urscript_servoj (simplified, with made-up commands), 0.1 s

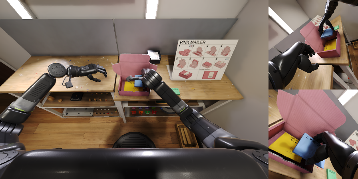R joints 34 16 -45 116 0 -95 47, 479 -63 109, 19 0 -98, 98 -1 19, 85, tips 14 -4 125, 21 97 127, 4 95 125, -13 95 122, -28 95 107. L joints 30 57 -28 103 102 -51 -45, 472 212 142, 20 -37 -91, -45 79 -42, 36, tips 15 -21 124, 21 -72 125, 4 -72 125, -12 -73 122, -27 -75 109. Torso joints 307. Base. Head 0 54. Camera 79 1 586, 56 0 -83, 0 -100 0
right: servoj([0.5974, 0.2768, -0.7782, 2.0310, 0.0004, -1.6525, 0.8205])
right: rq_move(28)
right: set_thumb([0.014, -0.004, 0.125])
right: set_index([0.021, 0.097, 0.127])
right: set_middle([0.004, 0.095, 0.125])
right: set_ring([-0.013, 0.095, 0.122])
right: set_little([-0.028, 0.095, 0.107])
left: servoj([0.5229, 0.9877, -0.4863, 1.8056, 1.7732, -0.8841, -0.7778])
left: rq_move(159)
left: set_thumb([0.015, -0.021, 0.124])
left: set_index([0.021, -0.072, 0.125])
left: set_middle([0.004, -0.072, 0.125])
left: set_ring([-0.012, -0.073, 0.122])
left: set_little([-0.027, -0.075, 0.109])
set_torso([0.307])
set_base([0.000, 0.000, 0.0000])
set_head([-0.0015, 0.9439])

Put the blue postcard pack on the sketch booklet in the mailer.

right: servoj([0.6283, 0.1727, -0.8654, 1.9407, -0.0848, -1.6523, 0.8716])
right: rq_move(68)
right: set_thumb([0.012, 0.012, 0.127])
right: set_index([0.021, 0.094, 0.127])
right: set_middle([0.005, 0.087, 0.125])
right: set_ring([-0.012, 0.090, 0.122])
right: set_little([-0.028, 0.096, 0.107])
left: servoj([0.5217, 0.9866, -0.4866, 1.8051, 1.7731, -0.8832, -0.7788])
left: set_index([0.022, -0.072, 0.126])
left: set_middle([0.004, -0.073, 0.125])
left: set_little([-0.027, -0.076, 0.109])
